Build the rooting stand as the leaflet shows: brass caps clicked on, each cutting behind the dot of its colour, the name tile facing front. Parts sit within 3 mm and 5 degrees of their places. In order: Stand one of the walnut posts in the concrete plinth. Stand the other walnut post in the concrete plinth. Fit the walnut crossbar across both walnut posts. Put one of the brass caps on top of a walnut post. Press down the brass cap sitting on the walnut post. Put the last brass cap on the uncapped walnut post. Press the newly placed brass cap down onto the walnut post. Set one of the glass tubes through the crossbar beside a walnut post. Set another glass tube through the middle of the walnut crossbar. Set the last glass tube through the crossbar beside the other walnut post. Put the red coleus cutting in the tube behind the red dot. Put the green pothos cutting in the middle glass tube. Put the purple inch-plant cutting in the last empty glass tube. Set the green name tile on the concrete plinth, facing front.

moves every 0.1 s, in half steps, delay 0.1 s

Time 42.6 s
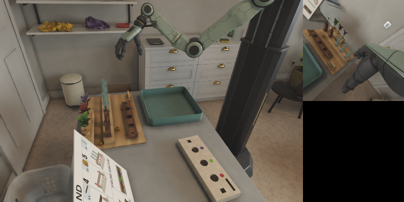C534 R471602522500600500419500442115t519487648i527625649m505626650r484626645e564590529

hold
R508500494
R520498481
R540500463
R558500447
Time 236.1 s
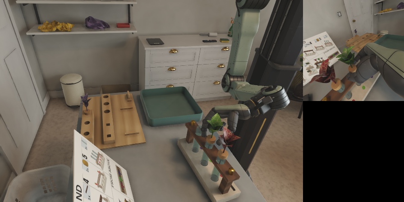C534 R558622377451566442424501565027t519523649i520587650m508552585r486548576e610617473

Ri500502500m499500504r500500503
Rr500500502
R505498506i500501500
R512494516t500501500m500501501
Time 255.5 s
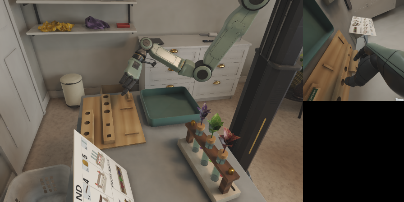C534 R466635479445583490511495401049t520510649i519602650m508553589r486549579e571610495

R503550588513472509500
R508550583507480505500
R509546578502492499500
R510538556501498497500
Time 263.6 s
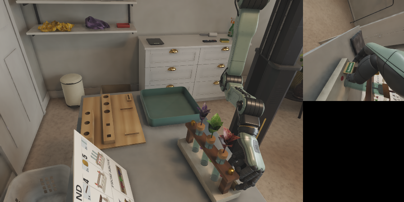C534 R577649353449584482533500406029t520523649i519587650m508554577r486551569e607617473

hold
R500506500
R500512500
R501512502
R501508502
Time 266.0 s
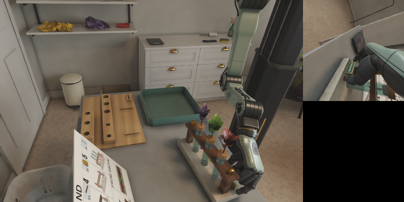C534 R577652353449584482533500406043t519514649i519598650m508553584r486548576e607617473

Rr500500504
R500488500
R500470500
R504462503m500500501
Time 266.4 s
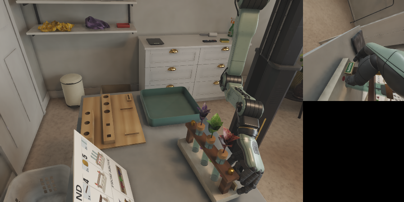C534 R577648353449584482533500406043t520513649i519598650m507553589r486548579e607617473

R509464505
R513470505499502498500
R516474505498506496500
R519476506497514495500
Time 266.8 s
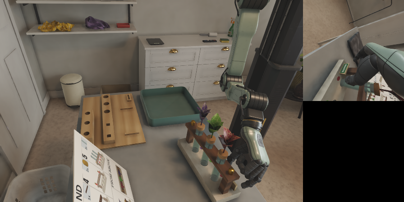C534 R580641354450585483530498405043t520513649i519598650m507553589r486548579e607617473

R519478506496524493500
R518478505497530490500
R517478503496530488500
R515480504494530487500
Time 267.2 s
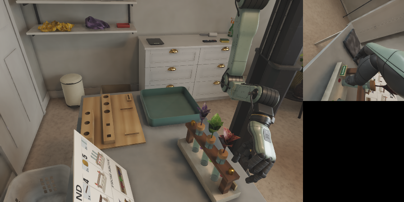C534 R584636355454588490508493401043t520513649i519598650m507553590r486548579e609617471

R515482504494532487500
R515482504495532489500
R515482504495530489500
R515482504496530488500
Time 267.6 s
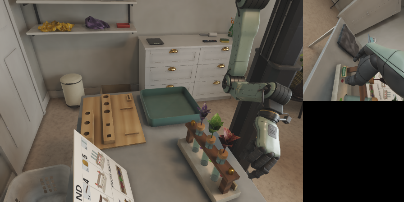C534 R588633357461592496482489402043t520513649i519598650m507553590r486548579e610616468

R516480505496530488500
R516480505495530489500
R513480505496528491500
R513482505498520492500
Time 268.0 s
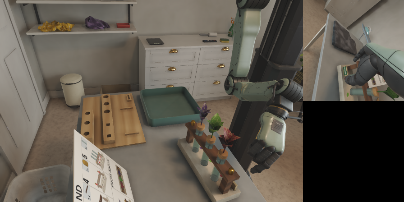C534 R591629358467595500462487408043t520513649i519598650m507553590r486548579e611615464

R511486504500512496500
R508490503
hold
R500500500500500500500
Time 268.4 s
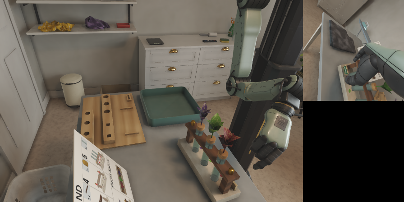C534 R593627358469595502457488410043t520513649i519598650m507553590r486548579e612615462

hold
hold
hold
hold
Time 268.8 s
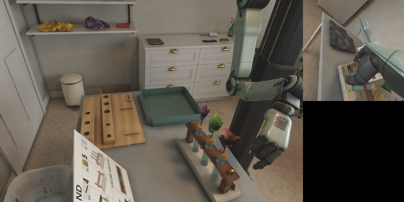C534 R593627358469595502457488410043t520513649i519598650m507553590r486548579e612615462

hold
hold
hold
hold
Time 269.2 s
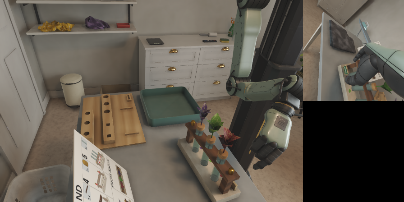C534 R593627358469595502457488410043t520513649i519598650m507553590r486548579e612615462

done
